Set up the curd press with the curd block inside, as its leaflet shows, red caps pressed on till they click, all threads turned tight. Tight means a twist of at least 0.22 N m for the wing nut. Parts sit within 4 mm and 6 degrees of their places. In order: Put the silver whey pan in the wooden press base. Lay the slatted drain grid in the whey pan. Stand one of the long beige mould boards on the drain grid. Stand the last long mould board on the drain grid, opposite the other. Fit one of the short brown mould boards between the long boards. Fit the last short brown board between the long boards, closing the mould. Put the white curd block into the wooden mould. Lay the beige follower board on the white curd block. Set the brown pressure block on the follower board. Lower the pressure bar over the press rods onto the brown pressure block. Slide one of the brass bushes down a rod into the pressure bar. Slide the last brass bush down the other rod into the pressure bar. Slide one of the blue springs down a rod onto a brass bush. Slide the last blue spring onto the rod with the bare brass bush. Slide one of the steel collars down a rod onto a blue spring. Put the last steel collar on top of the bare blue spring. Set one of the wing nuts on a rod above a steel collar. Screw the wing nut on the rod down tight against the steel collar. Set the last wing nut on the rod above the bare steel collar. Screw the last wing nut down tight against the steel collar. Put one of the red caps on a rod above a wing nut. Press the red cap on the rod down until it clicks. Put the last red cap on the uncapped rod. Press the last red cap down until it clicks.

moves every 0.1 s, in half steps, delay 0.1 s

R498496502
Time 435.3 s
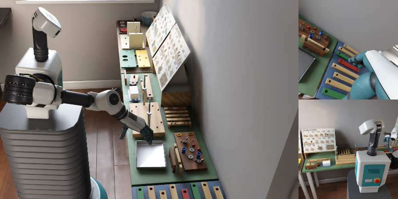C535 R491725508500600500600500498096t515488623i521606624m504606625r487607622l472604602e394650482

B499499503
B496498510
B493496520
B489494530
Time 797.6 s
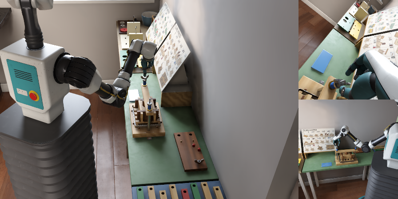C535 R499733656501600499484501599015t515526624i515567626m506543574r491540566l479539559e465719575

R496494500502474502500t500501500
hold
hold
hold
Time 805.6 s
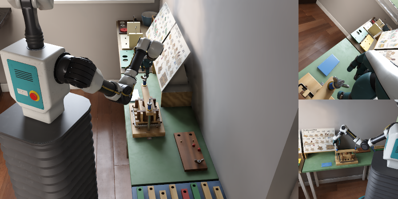C535 R500733657500600500465500594032t515515624i515580625m506543575r490540566l479539560e469716576

R500496500500516500500i500499500
R502496500500516500500
R502496500500516500500
R500496500500516500500
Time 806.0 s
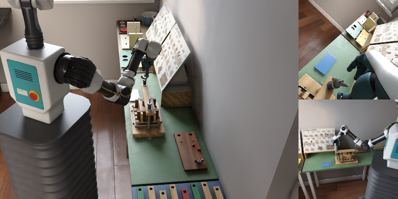C535 R500732657500600500476500597033t515514624i515579625m506543575r490540566l479539560e468717575

R498496500500516500500
R500496502500516498500
R500496502500518498500
R500496500500518500500
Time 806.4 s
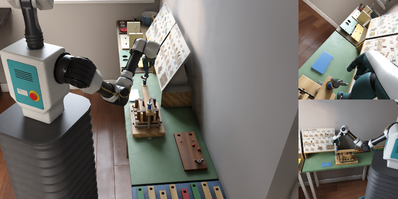C535 R501732657500600500487500599033t515514624i515579625m506543575r490540566l479539560e466718575

R500496500500516500500
R500496500500516500500
R500496502500516500500
R500496500500516500500
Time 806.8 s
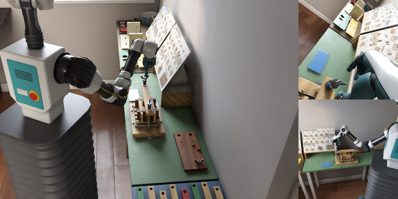C535 R502732658500600500500500600033t515514624i515579625m506543575r490540566l479539560e463719576

R500496500500516498500
R500496500500516498500
R500496500500516500500
R500496500500516500500
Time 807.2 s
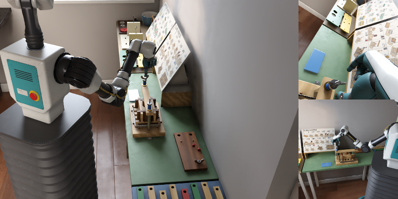C535 R502732658500600500510500599033t515514624i515579625m506543575r490540566l479539560e461719576

R500496500500518500500
R498496502500518500500
R500496502500516500500
R500496500500516498500
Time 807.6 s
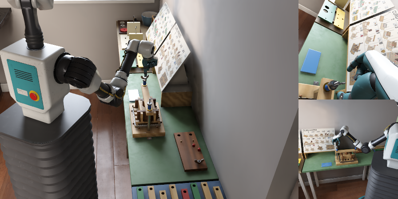C535 R503732658500600500522500598033t515514624i515579625m506543575r490540566l479539560e459720577

R500496500500516498500
R498496500500516500500
R500496500500516500500
R500496500500516500500
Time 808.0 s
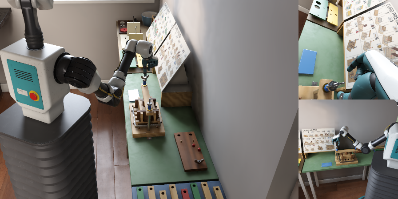C535 R503732659500600500534500594033t515514624i515579625m506543575r490540566l479539560e457720578

R500498500500512500500
R498510500500508500500
R498520500
R498528498
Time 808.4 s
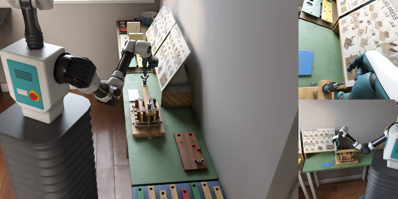C535 R503733659500600500540500592033t515514624i515579625m506543575r490540566l479539560e456720578

R498522498
R498514498
hold
hold
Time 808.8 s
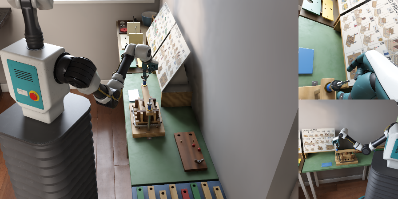C535 R504738659500600500540500592033t515514624i515579625m506543575r490540566l479539560e455722576

hold
R488496499500498500500
R478496498500496500500
R470498504500492498500
R467496514500492498500
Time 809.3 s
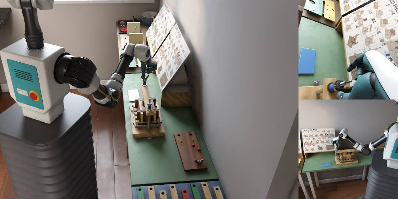C535 R501738659500600500538500592033t515514624i515579625m506543575r490540566l479539560e454722576

R468496530500490500500
R477496540500488500500
R491496545500488500500t502502500
R505496546502488500500t506509501
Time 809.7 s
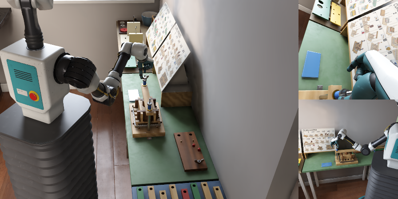C535 R497738665501600499530501595044t509502623i515579625m506543575r490540566l479539560e451719581

R515496541502490502500t508515501
R522496535504492502500t508523501
R524496528504494500500t507531500
R522496523504496500500t506536499
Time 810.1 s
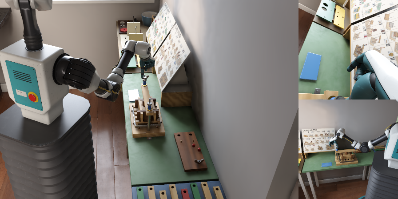C535 R500738668500600499524501597053t513493623i515579625m506543575r490540566l479539560e455715583

R509498515502498500500t507538498
R503496516t504542496
R493490519t503543496
R485482519t500517501i500494500
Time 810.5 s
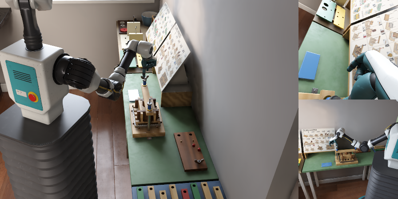C535 R501738667500600498523502597049t516498624i515579625m506543575r490540566l479539560e457714583

R485472517t499510501i500497500
R491464509t501519501i501486498m500500498r500500498l500500498
R495468484t503533499i503475493m500500497r500500497
R495472464t504546495i504467488m500500497r500500497l501500497
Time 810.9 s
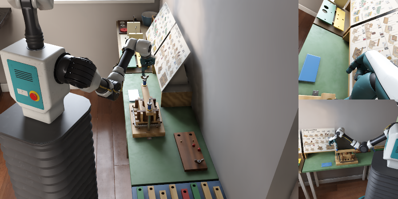C535 R500735669500600499522500597042t513500624i516570625m506543574r490540565l479539559e456715583

R494490444t503539491i504471488m500500497r500500497l501501497
R494496440t502528489i503481492m500500497r500500497
R497496454t499491503i497518509m500500503r500500503l500499503
R498498470500494500500t499489503i496523508r500501504l500499504
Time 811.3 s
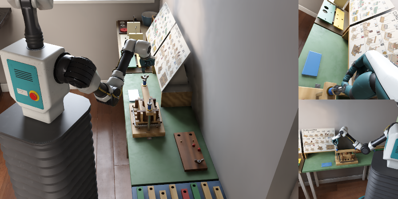C535 R499732658500600500523499597000t516536621i519546618m507543570r490540562l479540556e456721577

R497498488498462500500i497522507
R496498496498428500500i498511502r500500502
R500494500500408500500
R500496498500410502500
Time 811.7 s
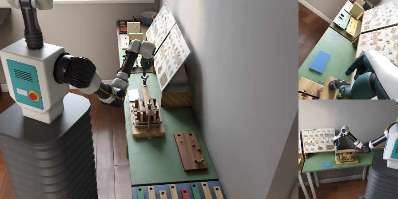C535 R499733657501600499492501600015t515526624i516568625m507543574r490540566l479539559e461720575

R498494498500440502500
hold
R494494498502494500500
Rt500501500
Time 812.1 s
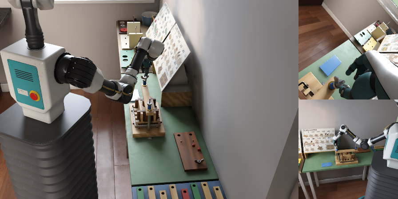C535 R499732656500600500458500591015t515525624i515568625m507543574r490540567l479539560e470715576

hold
R498498500500504500500
R498498500500510500500
R496498500500514500500
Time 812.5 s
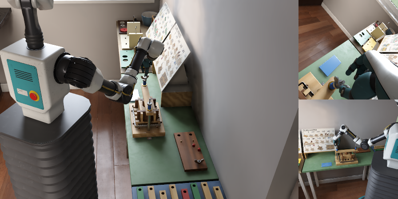C535 R499732656500600500459500591015t515526624i515568625m507543574r490540567l479539560e470715576

R496496498500516500500
R496496498500516500500
R498496498500516500500
R498498498500516500500
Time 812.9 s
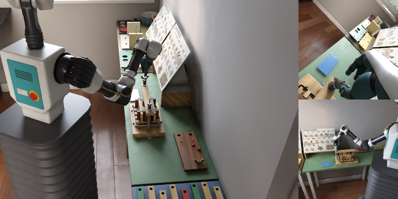C535 R499732656500600500471500596014t515526624i515568625m507543574r490540567l479539560e468717575

R498498498500518500500
R498496500500518500500
R496496500500516500500
R496496500500516498500
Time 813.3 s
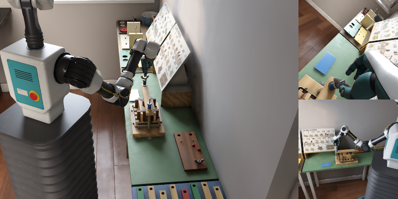C535 R499732656500600500481500598014t515526624i515568625m507543574r490540567l479539560e466718575

R496498498500516498500
R498496498500516500500
R498496498500516500500
R498496498500518500500
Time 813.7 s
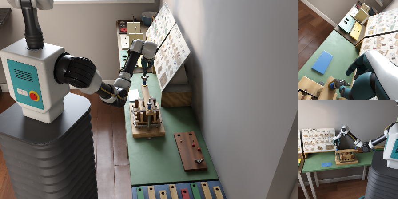C535 R499732656500600500492500600014t515526624i515568625m507543574r490540567l479539560e464720575

R496498500500518500500
R496496500500516500500
R498496500500516498500
R498496498500516498500
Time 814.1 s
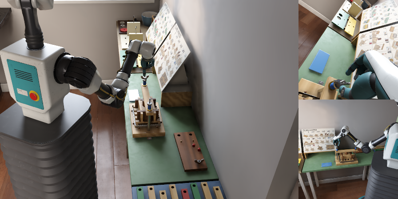C535 R499732657500600500505500600014t515526624i515568625m507543574r490540567l479539560e460721575

R496498498500516500500
R496498498500516500500
R498498498500518500500
R498496498500518500500
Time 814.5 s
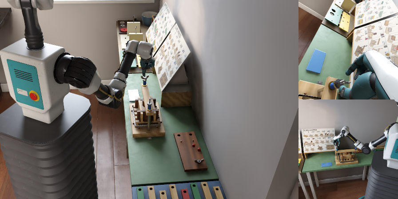C535 R499733656500600500517500599014t515526624i515568625m507543574r490540567l479539560e457722575

R498496500500516500500
R496496500500516498500
R496496500500516498500
R496496498500518500500
